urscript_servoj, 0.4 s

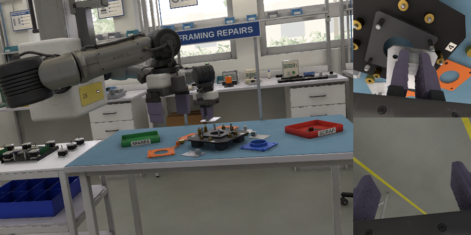R joints 89 70 -81 108 93 -98 66, 470 -400 257, 0 0 -100, 47 88 0, 94. L joints 70 45 -76 110 77 -94 136, 487 203 131, 0 0 -100, -96 29 0, 13. Torso joints 371. Base. Camera 679 -1312 412, -20 96 -18, 98 19 -12
servoj([1.5591, 1.2203, -1.4103, 1.8851, 1.6151, -1.7114, 1.1590]) # right
rq_move(0) # right
servoj([1.2236, 0.7878, -1.3348, 1.9176, 1.3414, -1.6374, 2.3706]) # left
rq_move(220) # left
set_torso([0.371])
set_base([0.000, 0.000, 0.0000])

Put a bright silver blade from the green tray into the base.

servoj([1.2165, 0.7091, -1.3925, 1.9282, 1.3037, -1.6113, 2.2150]) # left
rq_move(255) # left
set_base([0.000, 0.000, 0.0001])
